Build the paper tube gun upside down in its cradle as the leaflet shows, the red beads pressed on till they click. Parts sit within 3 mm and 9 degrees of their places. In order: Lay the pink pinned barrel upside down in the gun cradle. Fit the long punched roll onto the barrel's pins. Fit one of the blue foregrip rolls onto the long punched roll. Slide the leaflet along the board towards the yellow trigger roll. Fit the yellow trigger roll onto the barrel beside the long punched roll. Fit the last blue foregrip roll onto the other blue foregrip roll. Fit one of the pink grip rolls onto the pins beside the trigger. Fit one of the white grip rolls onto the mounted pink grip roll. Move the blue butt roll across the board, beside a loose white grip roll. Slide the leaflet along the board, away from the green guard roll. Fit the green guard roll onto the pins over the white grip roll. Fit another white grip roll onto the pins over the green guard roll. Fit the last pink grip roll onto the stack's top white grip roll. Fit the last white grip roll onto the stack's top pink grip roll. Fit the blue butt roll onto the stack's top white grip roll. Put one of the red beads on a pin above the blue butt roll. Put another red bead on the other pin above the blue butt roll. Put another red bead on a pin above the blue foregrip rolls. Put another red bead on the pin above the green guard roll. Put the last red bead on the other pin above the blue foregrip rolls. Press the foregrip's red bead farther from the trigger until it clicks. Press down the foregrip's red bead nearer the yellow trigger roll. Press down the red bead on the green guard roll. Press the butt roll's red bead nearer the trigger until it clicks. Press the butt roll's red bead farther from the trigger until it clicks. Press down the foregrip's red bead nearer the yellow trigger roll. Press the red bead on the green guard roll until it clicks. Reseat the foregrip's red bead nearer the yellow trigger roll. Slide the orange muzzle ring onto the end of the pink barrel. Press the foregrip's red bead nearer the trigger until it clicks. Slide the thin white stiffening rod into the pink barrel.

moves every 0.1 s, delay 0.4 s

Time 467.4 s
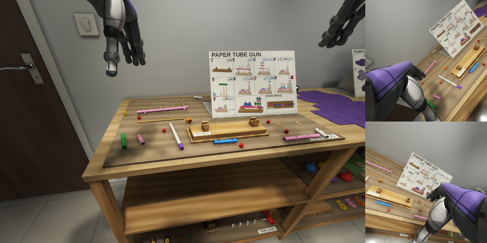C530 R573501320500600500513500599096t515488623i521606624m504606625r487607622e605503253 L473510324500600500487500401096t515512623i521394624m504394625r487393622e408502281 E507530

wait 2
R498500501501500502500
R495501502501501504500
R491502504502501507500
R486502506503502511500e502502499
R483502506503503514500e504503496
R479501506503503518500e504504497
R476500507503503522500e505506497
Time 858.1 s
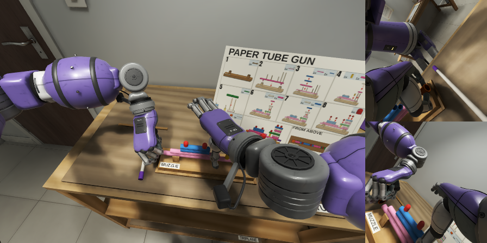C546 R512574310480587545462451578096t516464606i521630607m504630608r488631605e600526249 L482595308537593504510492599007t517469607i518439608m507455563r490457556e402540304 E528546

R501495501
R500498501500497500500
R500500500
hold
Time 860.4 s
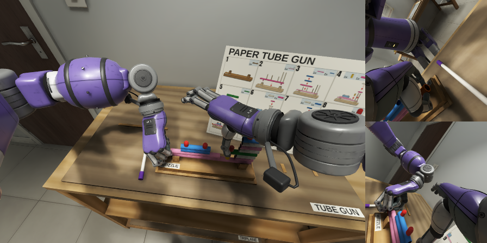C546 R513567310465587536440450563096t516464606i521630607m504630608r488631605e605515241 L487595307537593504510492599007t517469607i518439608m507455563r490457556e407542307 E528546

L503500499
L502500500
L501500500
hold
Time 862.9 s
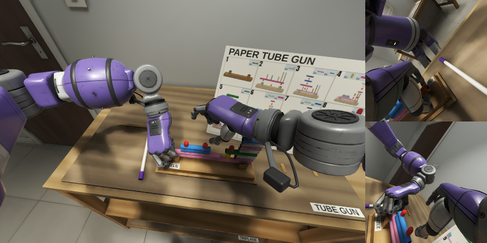C546 R513567310465587536440450563039t515509625i515582625m506544574r490540566e605515241 L490595306537593504510492599011t517472606i518437608m507455563r490457556e409543309 E528546

Rt501504499i501490499m500500499r500500498 Lm500500506r500500504
Rt500501500i500499500m500500501r499500500 Lm499501506
Rt500506499i500496499m501500500r500500499 Lm499500505
Rt499500500i499502500m500500501r500500501 Lm499499505r500500501
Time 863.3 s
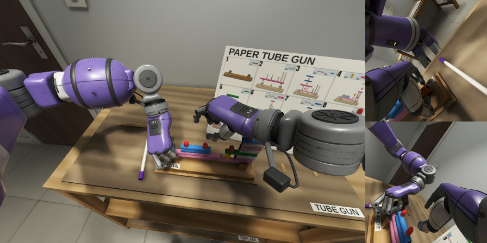C546 R513567310465587536440450563021t515522625i515572626m506544574r490540566e605515241 L490595306537593504510492599020t516477606i517429607m507456568r490459562e409543309 E528546

Rt500501500i500498500 Lm500499505
Rt500505499i500494499m500500498r500500499
Rt501511498i501489497m500500497r500500497 Lm500499503
Rt500499501i500503501m500500501r500500501 L502501500
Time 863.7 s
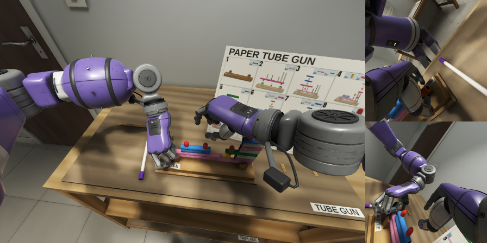C546 R513567310465587536440450563015t515525624i516567625m506543574r490540565e605515241 L490594306537593504511492599020t516477606i517429607m506457572r490459565e409543308 E528546

Rr500500502 Lm500499502
hold
Ri499503500 Lm500500501
hold
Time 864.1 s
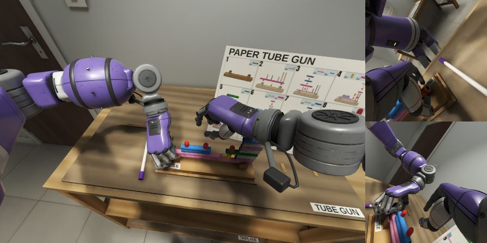C546 R513567310465587536440450563006t515531623i516560624m506543572r490540564e605515241 L490594306538593504511492599020t516477606i517429607m506457575r490459566e409543308 E528546

L500497500m500500501
L497489499
R497495499499499499500 L490480500m500500499
R491487497499496497500 L482472502
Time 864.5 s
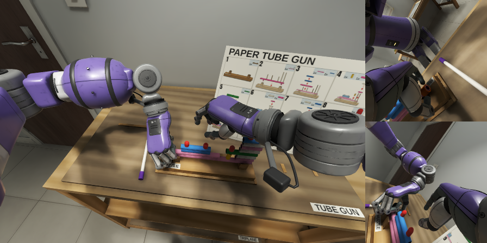C546 R513567310465587536440450563014t515527625i516567626m506543575r490540566e605515241 L490594306538593504511492599020t516477606i517429607m506456575r490459566e409543308 E528546

R481486494498491493500 L469472506
R470493491497485489500 L457477511m500500499
R461504488497481486500 L448483515
R456513486498479484500 L444486517
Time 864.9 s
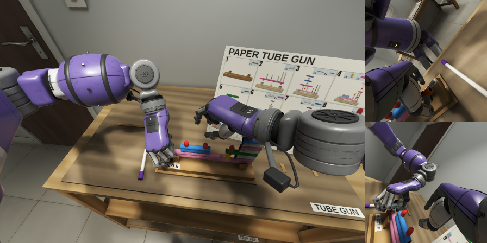C546 R512567310465587536440450563014t515526625i515568625m506543575r490540566e604514241 L488590306537593504510492599020t516477606i517429607m506456576r490459566e407541308 E528546

R455522485499479483500 L445487516
R455530484500479483500 L449487515500500501500
R457537485502479485500 L455488514
R461541486503481486500 L461490512
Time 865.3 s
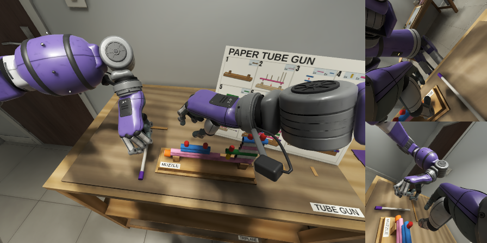C546 R501564306472592527423462551014t515526625i515568625m506543575r490540566e592496248 L472581310537593504510491599020t516477606i517429607m506456575r490459566e396534299 E528546

R466540487503483488500 L468492510
R471535489504486490500 L474494508
R477528491504489493500e468515514 L483496505
R483522493503492494500e475513510 L493498502
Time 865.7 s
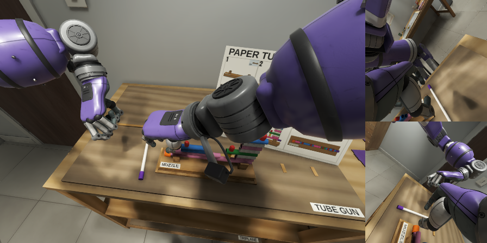C546 R484576299487597521405482524014t515526625i515568625m506543575r490540566e566487261 L451575316537593504510492599020t516477606i517429607m506456574r490459566e388529288 E528546

R489515495502494496500
hold
hold
R500499500
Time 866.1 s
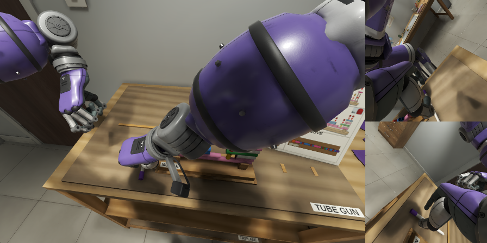C546 R472591295497597524400496503014t515526625i515568625m506543575r490540566e547492269 L440572320537593504510492599020t516477606i517429607m506456574r490459566e386526284 E528546

hold
R499501500
R500504500
R500505500
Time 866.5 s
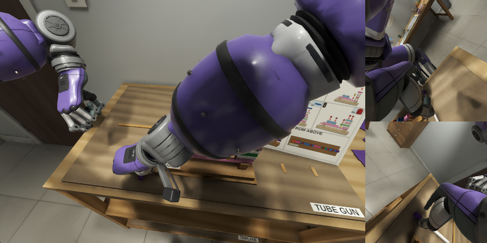C546 R469595294500597526400500498014t515526625i515568625m506543575r490540566e542494271 L439572320537593504510492599020t516477606i517429607m506456574r490459566e386526284 E528546

R500505501
R500505501
R500506500
R500506500e504510504
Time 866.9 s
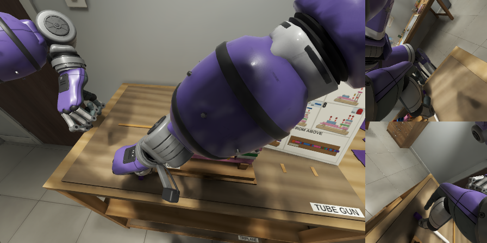C546 R469595293499597526400500498014t515526625i515568625m506543575r490540566e542495271 L439572320537593504510492599020t516477606i517429607m506456574r490459566e386526284 E528546

R500505500e505508503
R500505500e504508503
R500505500e503508503
R500505500e503508503
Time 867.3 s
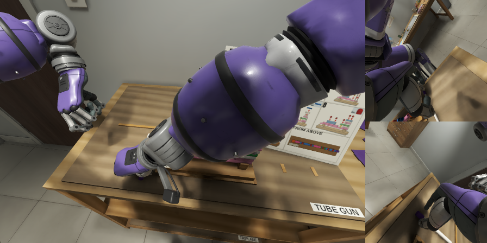C546 R469598294499597526400500498014t515526625i515568625m506543575r490540566e543497272 L439572320537593504510492599020t516477606i517429607m506456574r490459566e386526284 E528546

R500505500e503509503
R500504500
R500502500
R500501500
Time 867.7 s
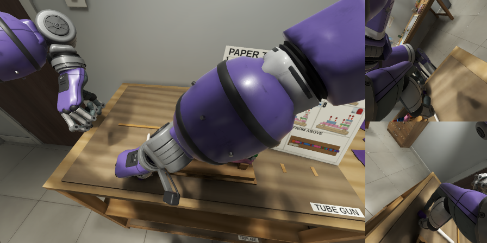C546 R469600294499597526400500498014t515526625i515568625m506543575r490540566e544501274 L439572320537593504510492599020t516477606i517429607m506456574r490459566e386526284 E528546

hold
Rt500499500
Rt500507500i500495500
Rt500506500
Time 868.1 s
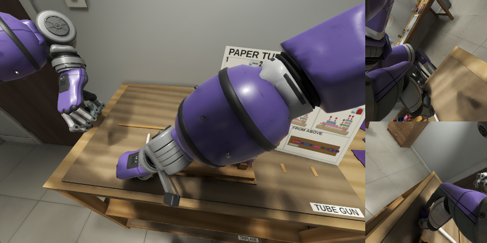C546 R469602294499597526400500498014t515526625i515568625m506543575r490540566e545503275 L439572320537593504510492599020t516477606i517429607m506456574r490459566e386526284 E528546

Rt500506500i500494500
Rt501506500i501494500
Rt501506500i501494500
Rt500506500i501493500
Rt500502499i500496499
Rt500507497i501492497m500500499r500500499
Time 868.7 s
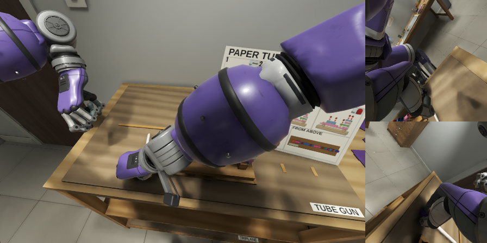C546 R469602294499597526400500498007t514531625i515563626m506543575r490540566e545503275 L439572320537593504510492599020t516477606i517429607m506456574r490459566e386526284 E528546

Rt501512495i502488495m500500497r500500497
Rt502515495i503486495
R500500500i502487495m500500497r500500497
R500498500t501513496m500500497r500500497
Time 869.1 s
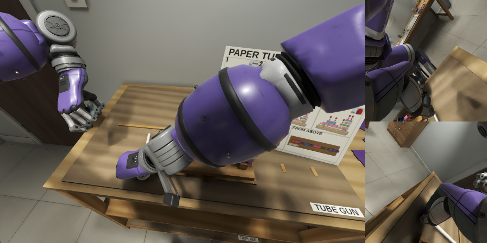C546 R468601294499597526400500498002t515535625i515560627m506543575r490540566e546503275 L439572320537593504510492599020t516477606i517429607m506456574r490459566e386526284 E528546

R500496500m500500497
R500493500t501510497i501491497m500500497r500500497e501495498
R500491500t501507498i501495499m500500497e501492497
R500488500m500500497r500501498e499488495
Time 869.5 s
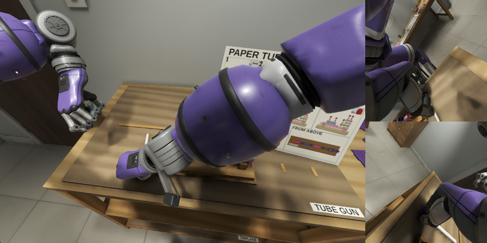C546 R468602294499597526400500498000t515536624i516559626m506544572r490540563e546503275 L439572320537593504510492599020t516477606i517429607m506456574r490459566e386526284 E528546

R500486500e497485494
R500485500t501506498i501493498r500501499e497484493
R500488500e497487494
Re498494497
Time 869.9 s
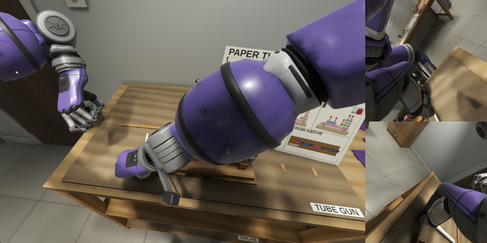C546 R469599294499597526400500498001t515535624i516559625m506544568r490540559e546501274 L439572320537593504510492599020t516477606i517429607m506456574r490459566e386526284 E528546

hold
R500500500
hold
R501497500500497499500
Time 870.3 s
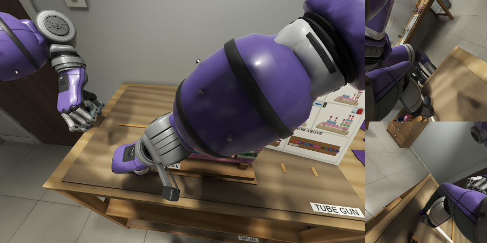C546 R469593294499597526400500498001t515535624i516559626m506544566r490542558e545495271 L439572320537593504510492599020t516477606i517429607m506456574r490459566e386526284 E528546

R502493500501493499500
R504488499501488498500
R506485498502483497500e474470481
R509483498503480496500e480474482
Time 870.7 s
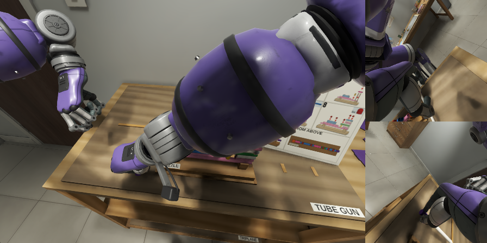C546 R468593293499597526400500498002t515535624i516559626m506544566r490542558e544494271 L439572320537593504510492599020t516477606i517429607m506456574r490459566e385526284 E528546

R512484497503479495500e491482486
R516486497503479495500e500487490
R519489497503480495500r500500501e508491493
R521490497504480496500e514494495
